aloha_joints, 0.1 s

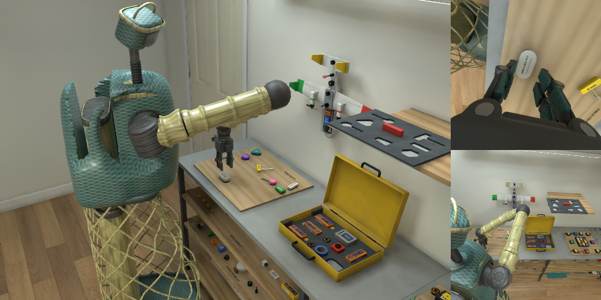R joints 105 1 59 121 -92 -56 9, 438 169 108, 1 0 -100, 96 29 1, 44. Torso joints 792. Base. Camera 81 -1703 1188, 17 87 -46, 98 -20 -2
[1.839, 0.025, 1.025, 2.115, -1.614, -0.980, 0.164, 0.39, 0.792, 0.000, 0.000, 0.000]

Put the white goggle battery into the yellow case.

[1.828, 0.004, 1.017, 2.102, -1.624, -0.974, 0.184, 0.39, 0.792, 0.000, 0.000, 0.000]
